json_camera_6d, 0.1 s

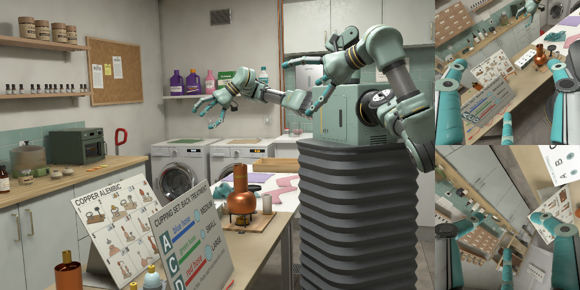R -60 -117 1786, -73 67 13, 8 28 -96, 91, tips 0 -54 147, 46 26 147, -46 26 147. L 245 -163 1196, -64 35 69, 64 -25 73, 142, tips 0 82 147, 71 -41 147, -71 -41 147. Base. Camera 569, -4 -99 -13
{"right": {"position": [-0.060, -0.117, 1.786], "rotation": [0.675, 0.691, 0.259, 0.085, 0.276, -0.957], "gripper": 0.091, "thumb": [0.000, -0.054, 0.147], "index": [0.046, 0.026, 0.147], "middle": [-0.046, 0.026, 0.147]}, "left": {"position": [0.245, -0.163, 1.196], "rotation": [-0.425, -0.903, 0.064, 0.641, -0.250, 0.725], "gripper": 0.142, "thumb": [0.000, 0.082, 0.147], "index": [0.071, -0.041, 0.147], "middle": [-0.071, -0.041, 0.147]}, "base": [0.000, 0.000, 0.000]}

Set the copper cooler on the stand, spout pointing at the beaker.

{"right": {"position": [-0.061, -0.117, 1.782], "rotation": [0.675, 0.689, 0.262, 0.085, 0.281, -0.956], "gripper": 0.091, "thumb": [0.000, -0.054, 0.147], "index": [0.046, 0.027, 0.147], "middle": [-0.046, 0.027, 0.147]}, "left": {"position": [0.244, -0.161, 1.191], "rotation": [-0.426, -0.903, 0.062, 0.641, -0.253, 0.724], "gripper": 0.142, "thumb": [0.000, 0.082, 0.147], "index": [0.071, -0.041, 0.147], "middle": [-0.071, -0.041, 0.147]}, "base": [0.016, 0.019, 0.001]}
